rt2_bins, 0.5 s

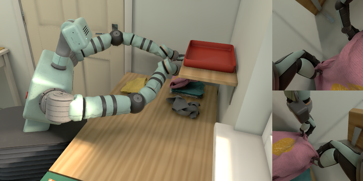R 807 79 128, 49 15 -86, 82 26 51, 0, tips 18 36 103, 19 50 106, 3 46 104. L 870 191 129, 51 -7 -86, -85 11 -52, 2, tips 8 -33 103, 18 -47 105, 3 -48 106. Base. Camera 280 -977 723, 18 84 -52, 98 -20 2

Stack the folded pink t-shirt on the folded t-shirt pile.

0 128 127 130 128 128 128 255 128 128 128 128 128 128 128 128 128 128 128 130 128 128 128 254 128 128 128 128 128 128 128 128 128 128 128 128
